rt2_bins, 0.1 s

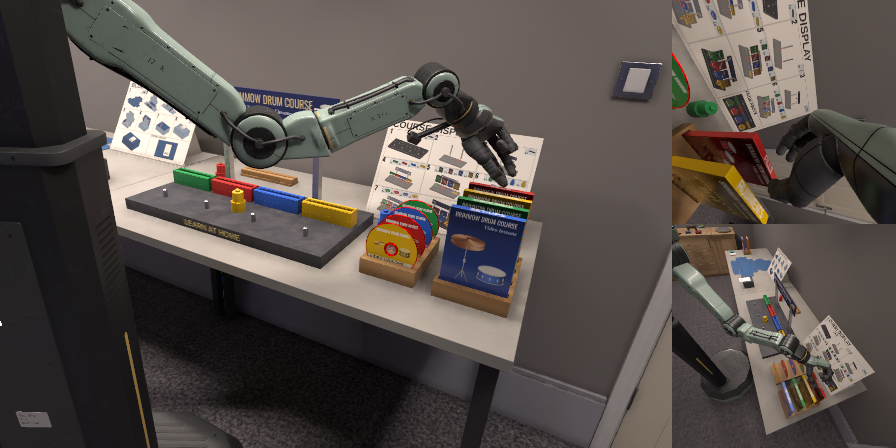R 213 -815 218, -32 -59 -74, 87 -49 0, 39, tips 20 27 149, 31 84 150, 8 85 150, -14 48 80. Base. Camera -652 -425 485, 91 -4 -41, -2 -100 4

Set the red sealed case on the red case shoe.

0 128 128 127 128 128 128 186 128 128 128 128 127 128 128 127 128 128 128 128 128 128 128
